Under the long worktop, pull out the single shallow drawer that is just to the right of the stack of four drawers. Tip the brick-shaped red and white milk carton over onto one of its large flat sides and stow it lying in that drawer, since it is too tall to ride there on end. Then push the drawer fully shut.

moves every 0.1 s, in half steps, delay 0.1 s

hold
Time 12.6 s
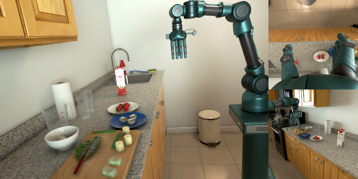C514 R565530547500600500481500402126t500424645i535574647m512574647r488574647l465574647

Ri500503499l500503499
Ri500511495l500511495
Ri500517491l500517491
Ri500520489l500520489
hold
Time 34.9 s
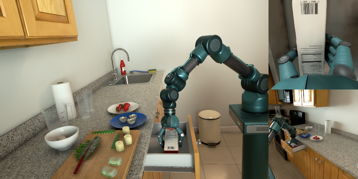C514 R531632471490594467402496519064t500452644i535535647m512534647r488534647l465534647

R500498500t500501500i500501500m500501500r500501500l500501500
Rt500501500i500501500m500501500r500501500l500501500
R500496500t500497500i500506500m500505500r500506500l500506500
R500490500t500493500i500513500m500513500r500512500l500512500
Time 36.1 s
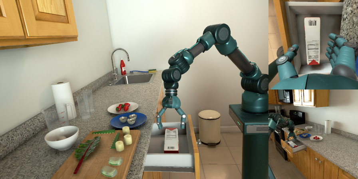C514 R536602467483594471403489520088t500445644i535551647m512551647r488551647l465550647

R594472438521506532500
R596492438522508535500
R596504437524508535500
R594510438524508535500
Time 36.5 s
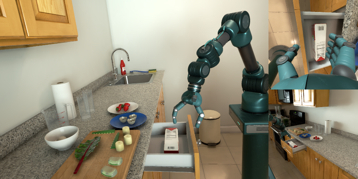C514 R554599456461591486409464522086t500446644i535551647m512551647r488551647l465550647

R589524438524508535500
R583544445524508535500
R567572454523506533500
R551596466521506532500
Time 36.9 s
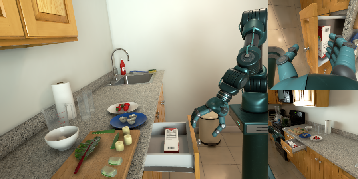C514 R570606445440580502421441519086t500446644i535551647m512551647r488551647l465550647

R528616480517506526500
R512620489512504521500
R501620496510504516500
R501612498510502514500
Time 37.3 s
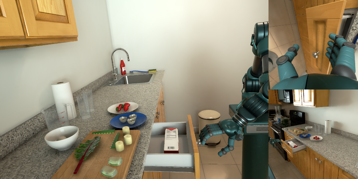C514 R574629442429569511432428515086t500446644i535551647m512551647r488551647l465550647

R497590501507502511500
R500564500506502508500
R500532500
hold
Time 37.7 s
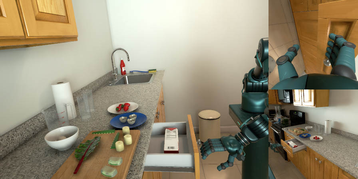C514 R574643442425564515437423512086t500446644i535551647m512551647r488551647l465550647

hold
hold
R482500505
R466500508
R450500511
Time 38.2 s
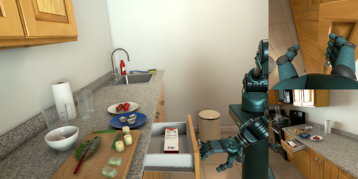C514 R570643443425564515437423513086t500446644i535551647m512551647r488551647l465550647

R446500510
R430500515
R414500518
R401500521r500502499
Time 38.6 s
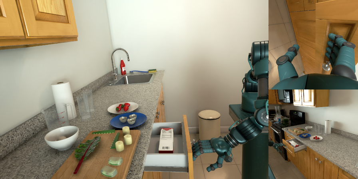C514 R558643445425564515437423512085t500446644i535549647m512550647r488549647l465550647

R394500522i500503500m500502500l500502500
R392500522r500503499
R394500522i500503499r500502500
R394500522i500503499m500503499r500501500
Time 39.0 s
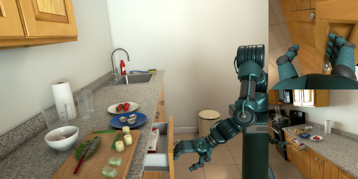C514 R538643449425564515437423512086t500446644i535550647m512550647r488551646l465550647

R394500522i500504499
R403500521m500503500l500502500
R416500519l500503499
R437500513i500503500
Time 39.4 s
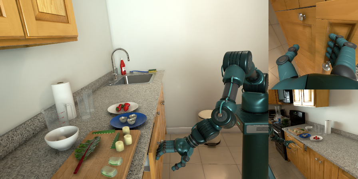C514 R519643453425564515437423512086t500446644i535551646m512551646r488551646l465551647

R453500510l500501499
R466500508l500500501
R470500507
R473500506
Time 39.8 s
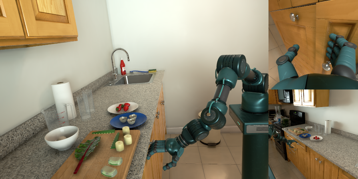C514 R511643455425564515437423512087t500447644i535553646m512552647r488551646l465552647

R478500503i500499500m500499500l500499500
R486500504i500498500
hold
Ri500499501
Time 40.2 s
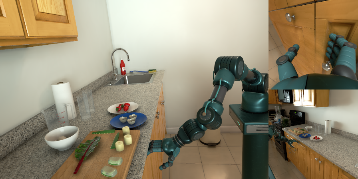C514 R508643455425564515437423512086t500447644i535551646m512551647r488551646l465551647

hold
R498502499i500500501
R507498498
R520490496
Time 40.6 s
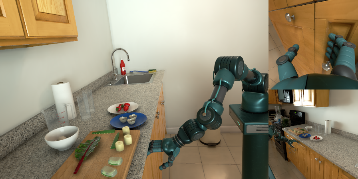C514 R508643455425564515437423512086t500446644i535550647m512551647r488551646l465551647

R543476491
R563464487
R579454483
R586454482
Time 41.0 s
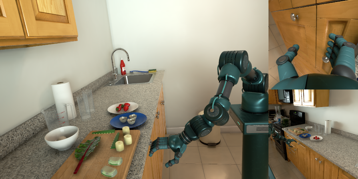C514 R519637453425564515437423512086t500446644i535551647m512551647r488551646l465551647

R588452480
R583456483
R567464488
R552472489
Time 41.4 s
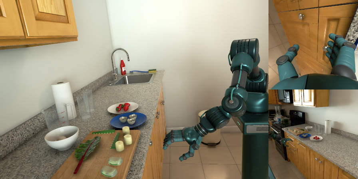C514 R536628450425564515437423512086t500446644i535551647m512551647r488551646l465551647

R529482495
R513492498
hold
hold
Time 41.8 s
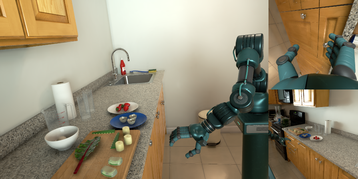C514 R540625449425564515437423512086t500446644i535551647m512551647r488551646l465551647

hold
hold
hold
hold
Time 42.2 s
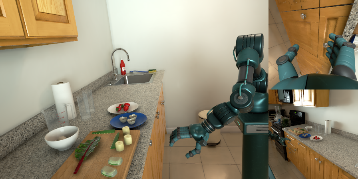C514 R540626449425564515437423512086t500446644i535551647m512551647r488551646l465551647

hold
hold
hold
hold
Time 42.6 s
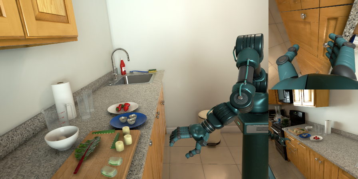C514 R540626449425564515437423512086t500446644i535551647m512551647r488551646l465551647

done
